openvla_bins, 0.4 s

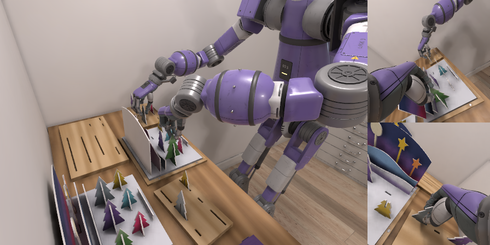R -180 -47 974, -10 88 47, -84 18 -51, 13, tips 15 33 125, 23 61 125, 6 61 125, -10 40 66. L -31 36 699, -3 81 58, 56 49 -66, 12, tips 15 -33 124, 24 -60 125, 7 -61 125, -10 -41 65. Base. Camera 1337, 3 -86 -52

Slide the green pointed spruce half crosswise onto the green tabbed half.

128 128 128 128 128 128 34 128 128 128 128 128 128 128 128 128 128 128 128 128 145 138 128 137 134 33 128 128 128 128 128 129 128 128 128 128 128 128 128 128 128
